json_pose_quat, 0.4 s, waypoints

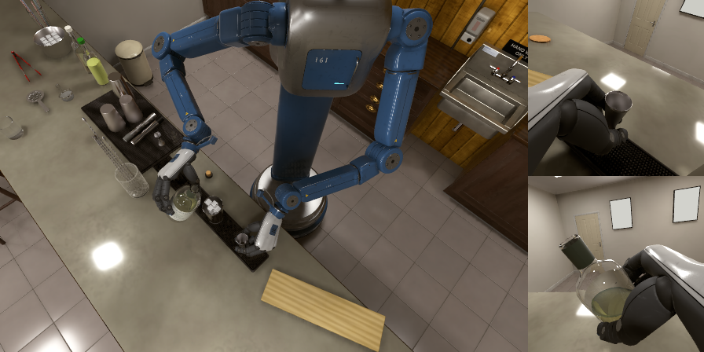R 585 -510 265, 76 20 -62, 51 -77 38, 81, tips 21 16 177, 30 116 178, 5 119 178, -18 119 173, -39 115 155. L 665 -320 70, 7 -74 -67, -100 -8 0, 2, tips 22 -49 177, 22 -83 178, 9 -62 106, -14 -57 93, -30 -56 84. Camera 1013 -256 1267, -48 2 -88, 0 100 3
{"right": {"position": [0.585, -0.510, 0.265], "rotation": [0.053, 0.836, 0.333, 0.433], "gripper": 0.081, "thumb": [0.021, 0.016, 0.177], "index": [0.030, 0.116, 0.178], "middle": [0.005, 0.119, 0.178], "ring": [-0.018, 0.119, 0.173], "little": [-0.039, 0.115, 0.155]}, "left": {"position": [0.665, -0.320, 0.070], "rotation": [0.273, 0.673, -0.619, 0.300], "gripper": 0.002, "thumb": [0.022, -0.049, 0.177], "index": [0.022, -0.083, 0.178], "middle": [0.009, -0.062, 0.106], "ring": [-0.014, -0.057, 0.093], "little": [-0.030, -0.056, 0.084]}}

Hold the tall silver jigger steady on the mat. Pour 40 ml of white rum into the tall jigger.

{"right": {"position": [0.632, -0.493, 0.252], "rotation": [0.075, 0.800, 0.465, 0.372], "gripper": 0.066, "thumb": [0.026, 0.047, 0.172], "index": [0.029, 0.099, 0.176], "middle": [0.006, 0.109, 0.177], "ring": [-0.018, 0.116, 0.173], "little": [-0.039, 0.114, 0.155]}, "left": {"position": [0.665, -0.321, 0.070], "rotation": [0.273, 0.672, -0.620, 0.300], "gripper": 0.003, "index": [0.022, -0.084, 0.178], "ring": [-0.014, -0.057, 0.094], "little": [-0.030, -0.055, 0.084]}}
